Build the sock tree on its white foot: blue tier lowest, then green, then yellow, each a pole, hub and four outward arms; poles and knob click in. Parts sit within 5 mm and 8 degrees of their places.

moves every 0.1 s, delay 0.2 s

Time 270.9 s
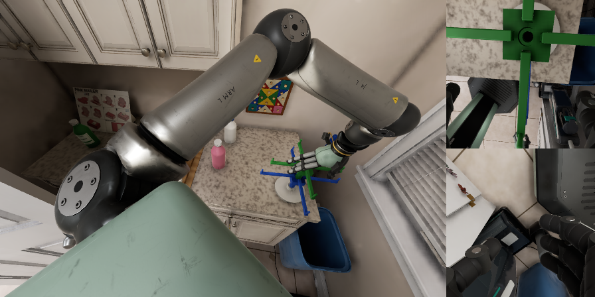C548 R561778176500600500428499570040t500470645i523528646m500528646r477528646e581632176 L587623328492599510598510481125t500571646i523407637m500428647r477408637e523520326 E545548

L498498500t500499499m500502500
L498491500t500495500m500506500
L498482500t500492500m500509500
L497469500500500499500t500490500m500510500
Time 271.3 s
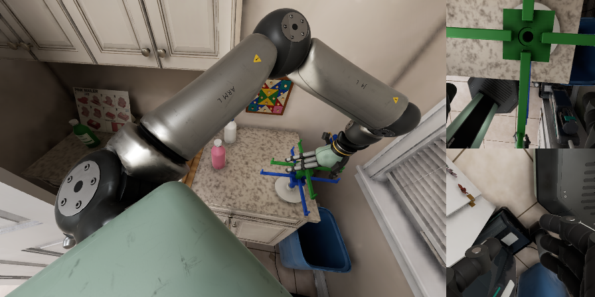C548 R561778176500600500428499570040t500470645i523528646m500528646r477528646e581632176 L586622328492599510598510481126t500574645i523399630m500427647r477398630e523520326 E545548

L494459501501499497500t500490500m500510500
L489452503503497492500t500491500m500510500
L483455505504496489500t500493500m500511500
L477466508503494489500t500494500m500511500
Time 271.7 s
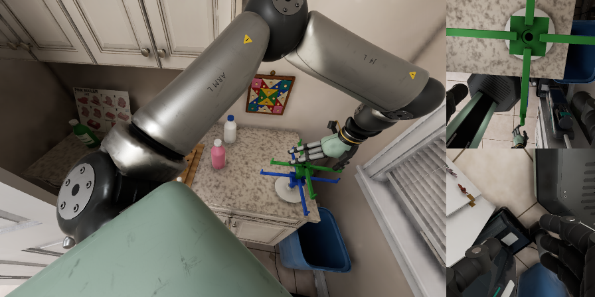C548 R560778176499600500428499570040t500470645i523528646m500528646r477528646e581632176 L585608329496599512598506482106t500563646i523398629m500440647r477398630e518513326 E545548

L473483509501492492500t500494499m500511500
L469500512499488495500t500493499m500512500
L465514514498486496500t500493499m500512500e469506523
L460525515498485496500t500492500m500512500e465511526
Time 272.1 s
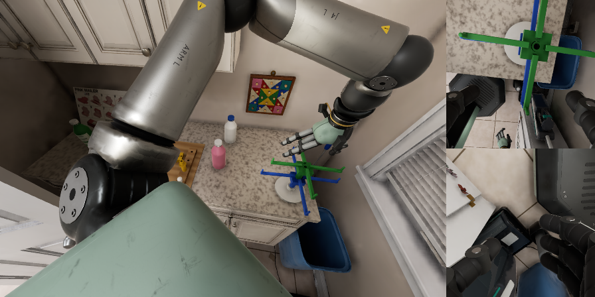C548 R561778176500600500428499570040t500470645i523528646m500528646r477528646e582632176 L577596332509598516599492493086t500556645i523398629m500452647r477398630e502504334 E545548

L457529515498484495500t500491500m500511500
L455531514499484493500t500491500m500512500
L454531513501484491500t500491500m500506500
L454529511500484492500t500491500m500505500
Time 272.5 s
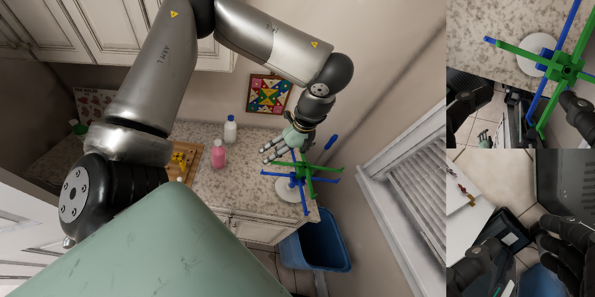C548 R561778176500600500428499570040t500470645i523528646m500528646r477528646e581632176 L559607339512598515597485517064t500548645i523398629m500466647r477398630e486508345 E545548

L454529510499484493500t500490500m500504500
L454530510498483495500t500489500e456534517
L455529509497482497500t500488500e458534513
L454528509497482497500t500498500i500500501m500505499e454538509
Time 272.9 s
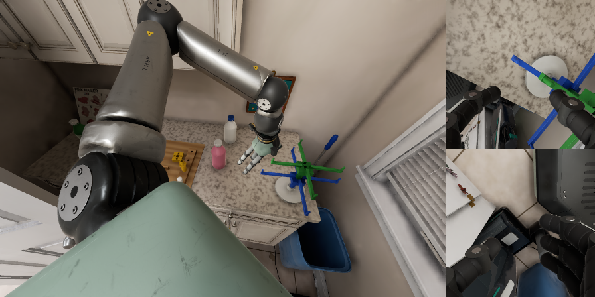C548 R561778176500600500428500570040t500470645i523528646m500528646r477528646e582632176 L540621344520596519588474540048t500538645i523398629m500473647r477398630e466519354 E545548

L453526508497482497500t500495499i500503503m500510498r500504503e449536504
L452525508497482497500t500498500i500499500m500500499r500500499e449532497
L452524508498482497500m500499500r500499499e447534492
L453521507498482497500t500497500m500495501e447534486
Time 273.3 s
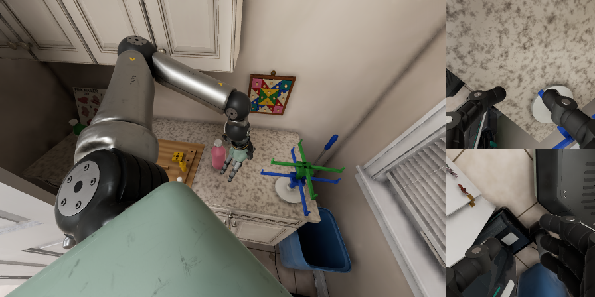C548 R561778176500600500428500570040t500470645i523528646m500528646r477528646e581632175 L520633348519596519572473564034t500531645i523399630m500479646r477400631e445535357 E545548

L453519508498482497500e445530479
L454517509497482498500e448526474
L453514510494482499500
L451512512492482500500
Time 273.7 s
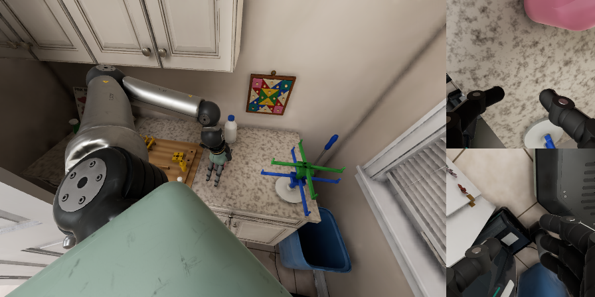C548 R561778176500600500428500570040t500470645i523528646m500528646r477528646e582632176 L500642352519596521551472581035t500528645i523399630m500475646r477397629e421549351 E545548

L451509513490483501500
L449507514488483501500
L449505515487484500500
L448503516487484499500e477502473
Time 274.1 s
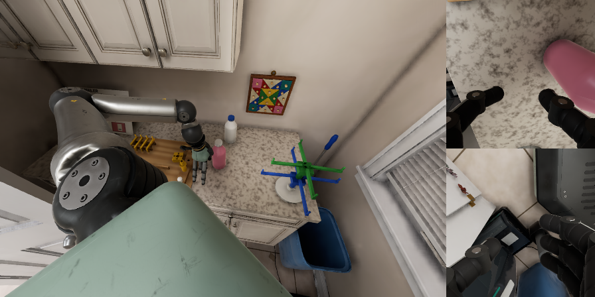C548 R561778176500600500428500570040t500470645i523528646m500528646r477528646e582632176 L479647358514598512527484595035t500528645i523399630m500475646r477397629e402557337 E545548

L448500516489485498500e481496476
L450498515492486498500e484492479
L456498513495487498500e487490481
L468498509498490499500e491492488
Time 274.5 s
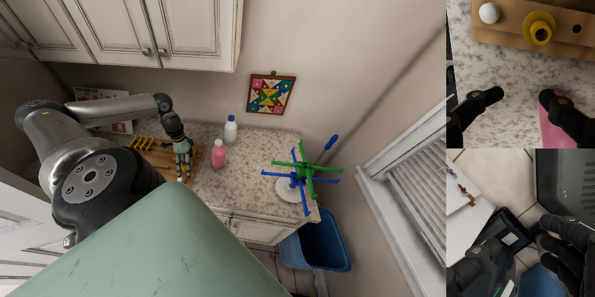C548 R561778176500600500428500570040t500470645i523528646m500528646r477528646e582632176 L456648365516599497504502600035t500528645i523399630m500475646r477397629e391559324 E545548

L480498505500494500500e495494491
L491498502e497496497
hold
hold
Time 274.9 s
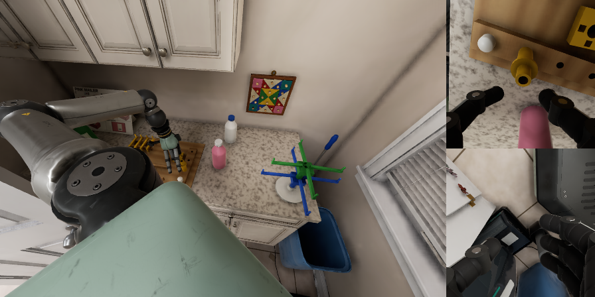C548 R562778176500600500428500570040t500470645i523528646m500528646r477528646e583632176 L444648369518598496491505599035t500528645i523399630m500475646r477397629e387556318 E545548

hold
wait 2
L501499498
L502499497
hold
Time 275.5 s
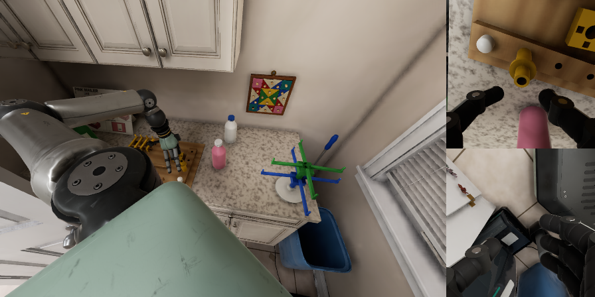C548 R562778176500600500428500570040t500470645i523528646m500528646r477528646e582632176 L444648369518598497491505599035t500528645i523399630m500475646r477397629e387555317 E545548

hold
hold
L501502499
L502507499500499500500
L503512499
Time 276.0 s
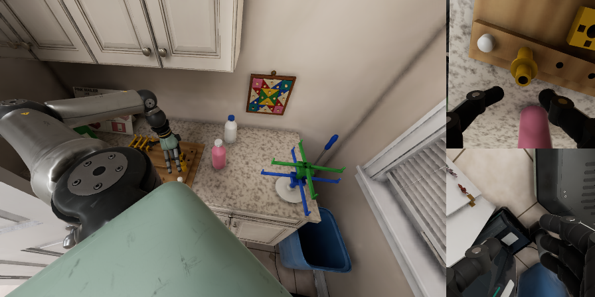C548 R562778176500600500428500570040t500470645i523528646m500528646r477528646e582632176 L444648369518598497491505599035t500528645i523399630m500475646r477397629e387555317 E545548

L504516500
L503518500501500501500
L501516500
L500513498
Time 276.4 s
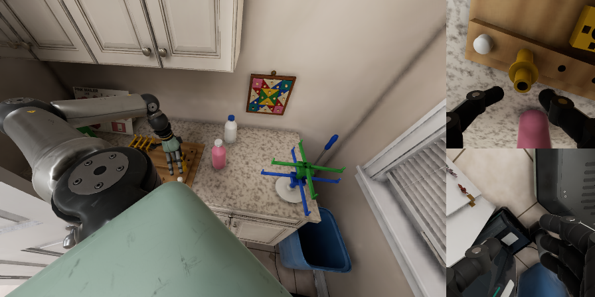C548 R562778176500600500428500570040t500470645i523528646m500528646r477528646e582632176 L446653369518598496490505599035t500528645i523399630m500475646r477397629e388555320 E545548

L500509498
hold
hold
hold
